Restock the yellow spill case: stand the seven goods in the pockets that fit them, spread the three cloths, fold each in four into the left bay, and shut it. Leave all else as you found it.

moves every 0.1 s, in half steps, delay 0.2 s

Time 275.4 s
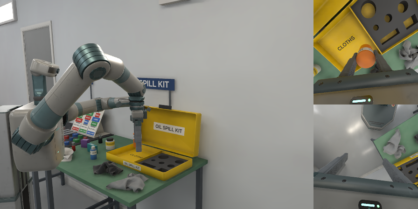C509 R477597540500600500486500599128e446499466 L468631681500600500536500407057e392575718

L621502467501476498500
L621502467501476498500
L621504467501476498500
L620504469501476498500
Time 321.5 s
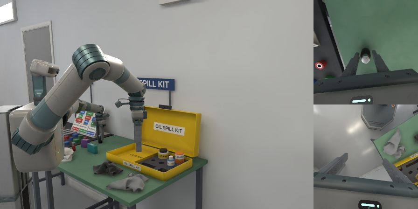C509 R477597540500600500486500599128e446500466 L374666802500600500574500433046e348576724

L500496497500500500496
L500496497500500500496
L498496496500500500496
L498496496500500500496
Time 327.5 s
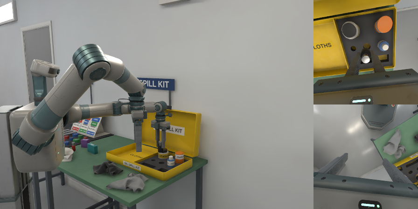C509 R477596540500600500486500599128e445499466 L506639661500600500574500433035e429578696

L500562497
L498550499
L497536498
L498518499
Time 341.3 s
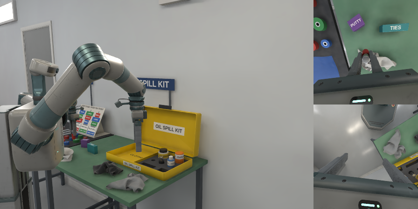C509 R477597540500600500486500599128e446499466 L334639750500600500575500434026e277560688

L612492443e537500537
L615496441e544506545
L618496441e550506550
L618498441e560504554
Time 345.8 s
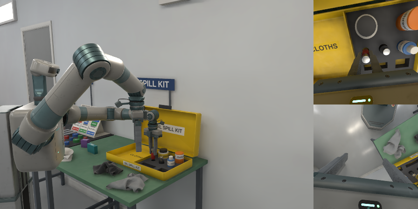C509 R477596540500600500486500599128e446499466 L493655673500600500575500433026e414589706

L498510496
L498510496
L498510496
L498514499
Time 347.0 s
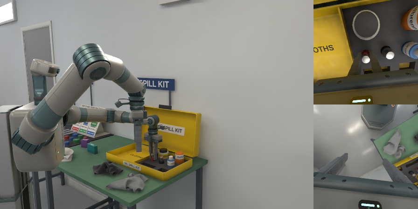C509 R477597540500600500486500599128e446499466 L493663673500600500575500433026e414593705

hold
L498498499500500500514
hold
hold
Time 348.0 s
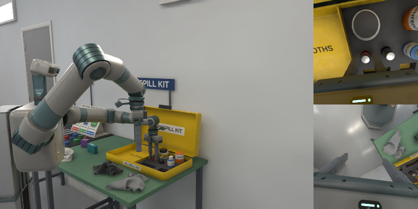C509 R477597540500600500486500599128e446499466 L493664673500600500575500433040e414593705

L498440499
L500420497e509464502
L497410498e508456503
L492400501
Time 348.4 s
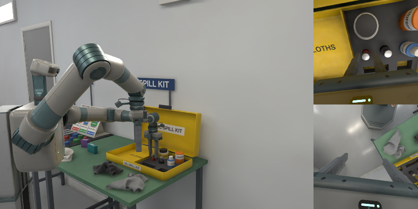C509 R477597540500600500486500599128e446499466 L493658673500600500575500433040e414591705

L481402509500500500503
L458422526500498500500
L434450543500494500503
L412478559500492500500
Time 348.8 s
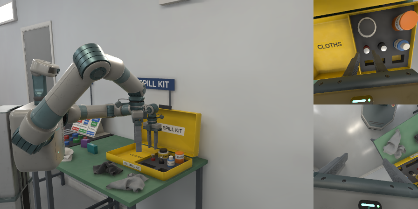C509 R477597540500600500486500599128e446499466 L491642674500600500575500433043e414584707

L400494568499492502503
L396500570499492502500
L393502571499492502503
L393504571500492500500
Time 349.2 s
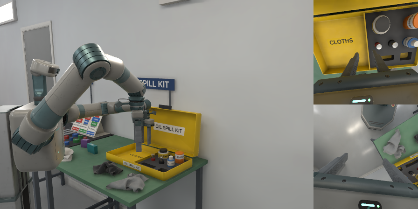C509 R477596540500600500486500599128e446499466 L478638684500600500577500437049e401581714

L392502572500492500503
L392502572500492500500
L392502572499492502503
L392504572500492503500
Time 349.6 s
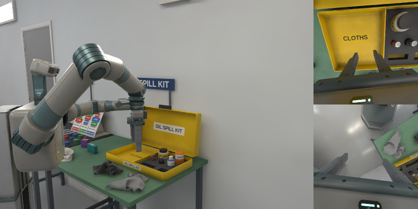C509 R477597540500600500486500599128e446499466 L461639696501600500580500440055e382579721

L392504572500490503503
L392502569502490501500
L391502571500490500503
L392502572500492500500
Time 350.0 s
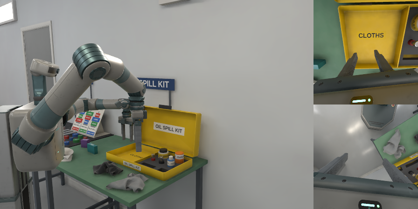C509 R477596540500600500486500599128e446499466 L443640708500600500583500444061e362575724

L392502572500492500503
L393502571500492500500e402470485
L392502572500492500503
L392504572500492500500
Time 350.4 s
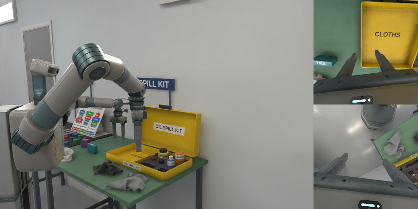C509 R477596540500600500486500599128e446499466 L426641721500600500586500448067e343569723

L392504572500492500503
L392502572502492501500
L392502572502492501503
L392502572502490501500
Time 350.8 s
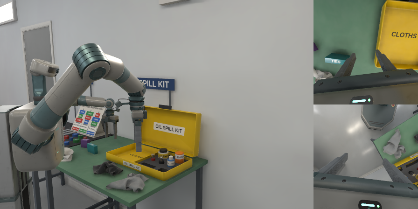C509 R477596540500600500486500599128e446499466 L409642733500600499588499452073e327564720

L392502572500490500503e440486473
L392502572500490500500
L394502573500492500503
L392504572502492501500
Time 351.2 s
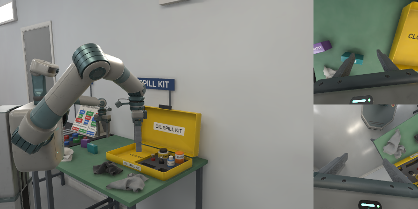C509 R477597540500600500486500599128e446499466 L391643745500600499590500457079e315560715

L392502572502492501503
L392502572502492501500
L393502571502492501500e470502483
L393502571502492501500
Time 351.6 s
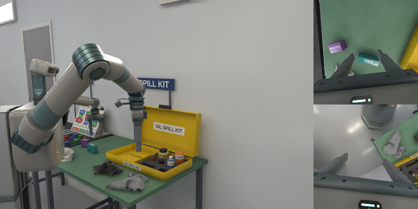C509 R477596540500600500486500599128e446499466 L374644758500600499592500461085e307558711

L397504569502492501504
L409502560501492498500
L423502550
L444500536502496501500
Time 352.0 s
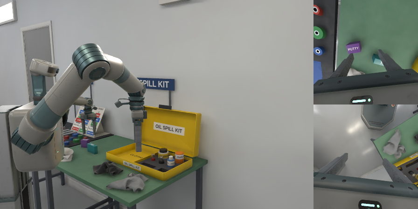C509 R477596540500600500486500599128e446499466 L358645770500600499594500465089e302558708

L463498523502496501500
L479498512502498501500
hold
hold
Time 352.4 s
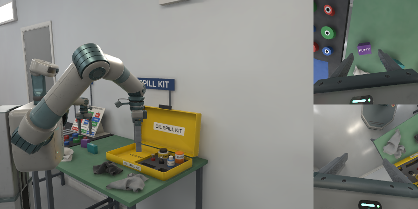C509 R477596540500600500486500599128e446499466 L349645776500600499595500468089e301559708

hold
hold
L500504497
L500514497500500500496
L501532496
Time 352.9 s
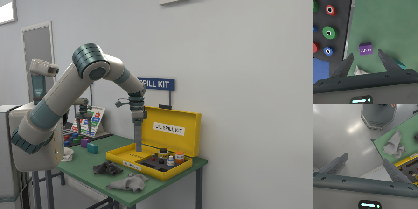C509 R477597540500600500486500599128e446499466 L348645777500600500595500468089e301559708

L499548494
L499558494
L498562496
L498562496
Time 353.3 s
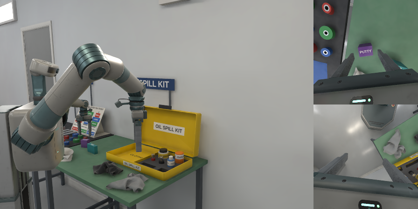C509 R477597540500600500486500599128e446499466 L348651776500600500595500468085e302560708

L498560499
L498548499
L498534499
L498518496
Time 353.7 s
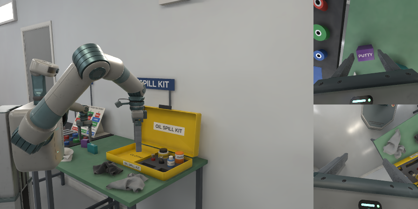C509 R477596540500600500486500599128e446499466 L348662776500600499595500468085e304563710

hold
hold
hold
L498498499500502500495
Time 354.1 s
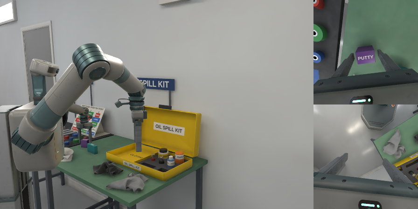C509 R477597540500600500486500599128e446499466 L348665776500600500595500468085e305565710

hold
L500498497500500500495
L500496497
L500496497500500500495
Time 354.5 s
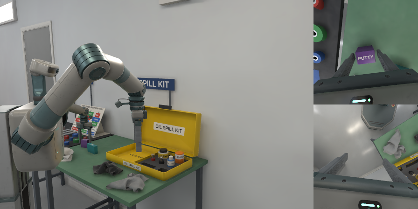C509 R477596540500600500486500599128e446499466 L348665776500600500594500467075e305565711

hold
L498498499500500500495
hold
L498498499502500501495
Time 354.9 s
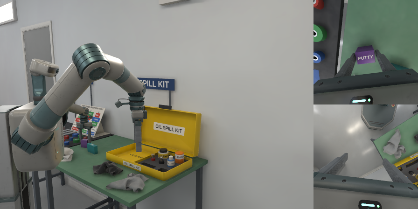C509 R477597540500600500486500599128e446499466 L348665776500600499594500467065e305565711

hold
L498496496501500498495
hold
L498496496501500498495
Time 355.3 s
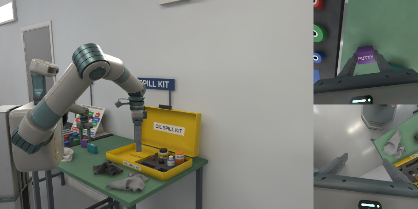C509 R477597540500600500486500599128e446499466 L348665776499600500595501467060e305564711

L500498497500500500500e500508500
hold
hold
hold
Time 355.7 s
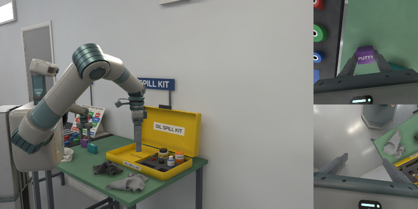C509 R477596540500600500486500599128e446499466 L348665776500600500595500467060e305565710

L498496499
hold
L498492499
L498484499
L500466497
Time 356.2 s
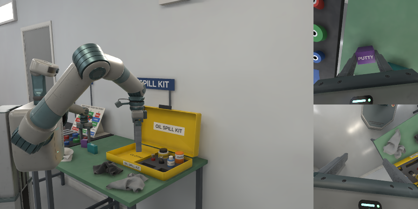C509 R477597540500600500486500599128e446499466 L348665776500600500595500467060e305565710

L498446496
L498420496
L497396498
L502386494
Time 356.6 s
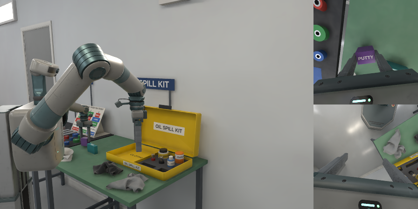C509 R477597540500600500486500599128e446499466 L348660776500600500595500467060e304564710

L513388485
L529406471500502500500
L545428456500504500500
L564452440500506500500e496488495
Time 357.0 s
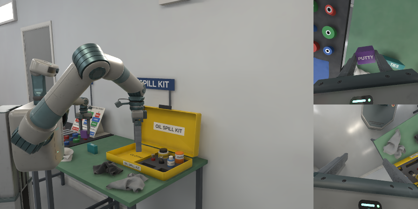C509 R477596540500600500486500599128e446499466 L349643775500600500595500468060e301558707

L577472425498506499500
L590486415498506499500
L594494410498508499500
L598496408498508499500
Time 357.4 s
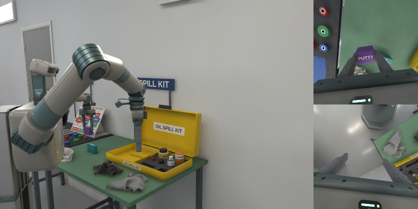C509 R477597540500600500486500599128e446499466 L360635766500600501594501465060e300555706

L598496408498508499500
L598496408498506499500e533512522
L598498408498506499500
L596496410498508499500
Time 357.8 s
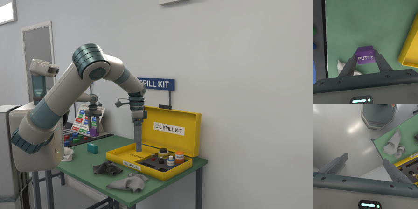C509 R477597540500600500486500599128e446499466 L376635751500600500592501461060e303554708

L596496410498508499500
L596496410500508500500
L598496408500506500500
L598496408498506499500
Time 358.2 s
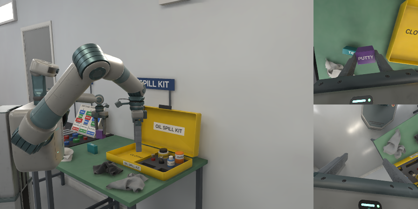C509 R477596540500600500486500599128e446499466 L392635736500600500590500457060e310556712

L598496408498508499500
L596496410498508499500
L596496410501508498500
L596496410501506498500
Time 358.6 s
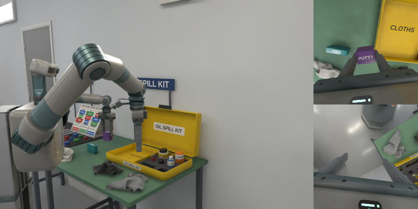C509 R477597540500600500486500599128e446499466 L408635721499600500589500454060e322560717

L598496408498506499500
L596496410498508499500
L596496410498508499500
L595496408500508500500
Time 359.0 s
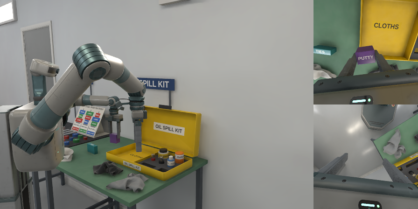C509 R477597540500600500486500599128e446499466 L424635707500600500587500450060e338566722

L596496407500506500500e638542502
L598496408501506498500e636540494
L596496410501508498500e634534487
L596496410500508497500
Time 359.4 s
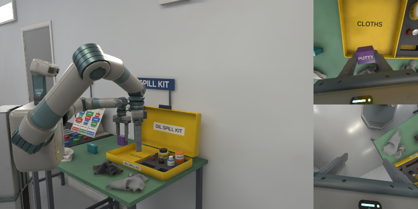C509 R477596540500600500486500599128e446499466 L440635692499600500585500447060e359575724

L596496410498508499500
L596496410498506499500
L598496408500508500500
L596496407501508498500
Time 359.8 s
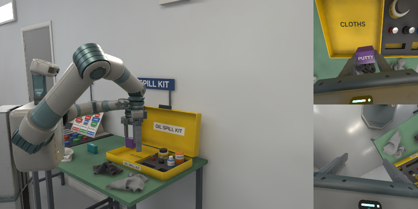C509 R477597540500600500486500599128e446499466 L456635678500600500582500443060e381580721

L598496408501508498500
L595496408501506498500
L595496408501506498500e616510434
L596494410500506497500e612502429
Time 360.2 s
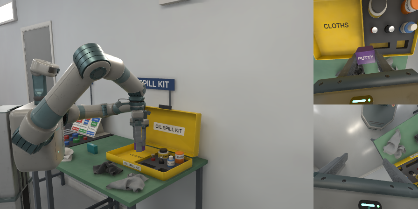C509 R477597540500600500486500599128e446499466 L472635663500600500580500440060e403584713

L596494410500508497500e609496423
L596496410500508497500e605476421
L596496410501508498500e602472416
L590500415501506498500
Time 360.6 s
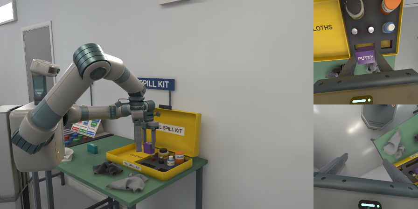C509 R477596540500600500486500599128e446499466 L488635648500600500578500437060e421585702

L577506425500506497500
L560518442
L541530461
L525540476
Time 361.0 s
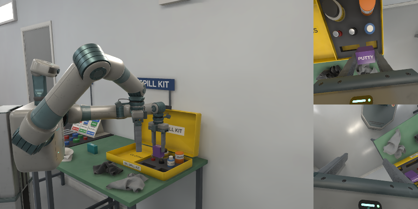C509 R478597539500600500486500599128e446499466 L503636634500600500575500434060e436582688

L513550485500502500500
L506558492
L502562494
L498558499
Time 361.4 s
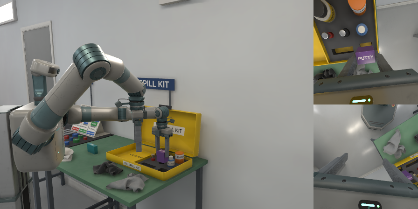C509 R477596540500600500486500599128e446499466 L508643630500600500574500433060e440585683

L498544499
L497528500
hold
hold
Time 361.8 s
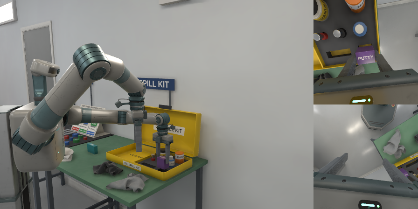C509 R477597540500600500486500599128e446499466 L508652630500600500574500433060e440591682

L498498499
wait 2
L498500499
L499502502
L499506502
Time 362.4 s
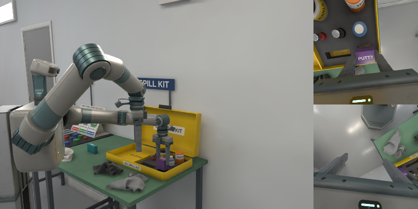C509 R477597540500600500486500599128e446499466 L508654630500600500574500433060e440592681

L499508502
L497512500500498500500
L498512499
L497516498
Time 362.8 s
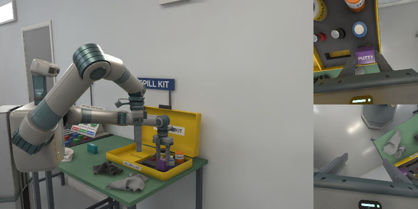C509 R477597540500600500486500599128e446499466 L508655630500600500574500433060e440592681

L498520499
L498526499
L498528499e502510494
L498526499
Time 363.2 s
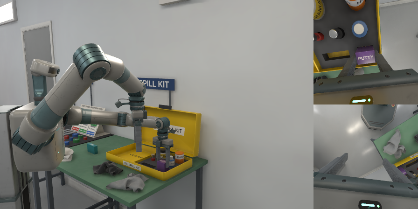C509 R477597540500600500486500599128e446499466 L508659630500600500575500434060e440594681

L497520500
hold
L498504499
hold
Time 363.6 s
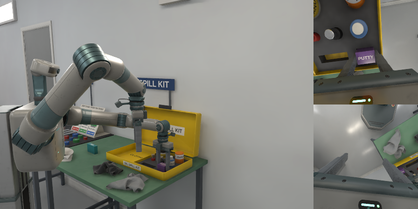C509 R477597540500600500486500599128e446499466 L508663630500600500575500434060e439596681

hold
hold
L496498499500500500512
hold
hold
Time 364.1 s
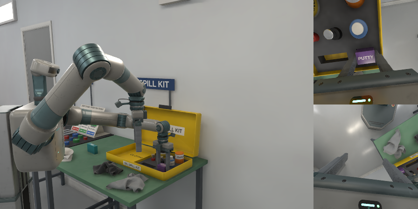C509 R477597540500600500486500599128e446499466 L508664630500600500575500434060e439596681

L498498499
hold
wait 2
L498488499
L497478500
